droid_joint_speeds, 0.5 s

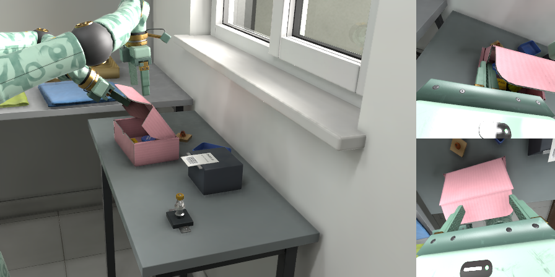R joints 122 -8 -92 57 140 -114 98, 572 79 975, 7 1 -100, 8 -100 0, 100. L joints 97 53 -92 136 60 -106 126, 552 202 891, 80 6 -60, 10 -100 2, 2. Torso joints 188. Base. Camera 286 -1178 1345, 34 86 -38, 93 -36 4

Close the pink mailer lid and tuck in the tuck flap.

[-0.11, -0.12, 0.00, -0.28, 0.04, -0.06, -0.13, 0.09, -0.01, 0.01, 0.00, 0.00, -0.02, 0.02, 0.00, 0.73, 0.000, 0.000, 0.000, 0.000]
